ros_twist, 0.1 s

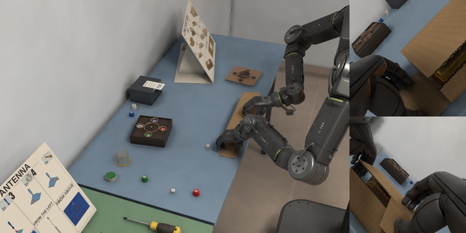R 401 4 854, 45 16 -88, 82 30 48, 23, tips 12 22 104, 18 58 105, 3 59 105, -10 54 102, -23 56 92. L 442 147 794, 1 -8 -100, -99 17 -2, 44, tips 13 -11 104, 18 -67 105, 3 -68 105, -10 -69 102, -23 -70 92. Base. Camera 135 1431 1920, 31 -74 -60, -93 -37 -3

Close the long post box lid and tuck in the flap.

right_twist: {linear: {x: 0.010, y: -0.002, z: 0.003}, angular: {x: 0.03, y: 0.09, z: 0.01}}
right_gripper: {position: 0.009}
right_thumb: {thumb_x: 0.000, thumb_y: 0.000, thumb_z: 0.000}
right_index: {index_x: 0.000, index_y: 0.000, index_z: 0.000}
right_middle: {middle_x: 0.000, middle_y: 0.000, middle_z: 0.000}
right_ring: {ring_x: 0.000, ring_y: 0.000, ring_z: 0.000}
right_little: {little_x: 0.000, little_y: 0.000, little_z: 0.000}
left_twist: {linear: {x: 0.000, y: 0.000, z: 0.000}, angular: {x: 0.00, y: 0.00, z: 0.00}}
left_gripper: {position: 0.029}
left_thumb: {thumb_x: 0.000, thumb_y: 0.000, thumb_z: 0.000}
left_index: {index_x: 0.000, index_y: 0.000, index_z: 0.000}
left_middle: {middle_x: 0.000, middle_y: 0.000, middle_z: 0.000}
left_ring: {ring_x: 0.000, ring_y: 0.000, ring_z: 0.000}
left_little: {little_x: 0.000, little_y: 0.000, little_z: 0.000}
cmd_vel: {linear: {x: 0.000, y: 0.000}, angular: {z: 0.00}}
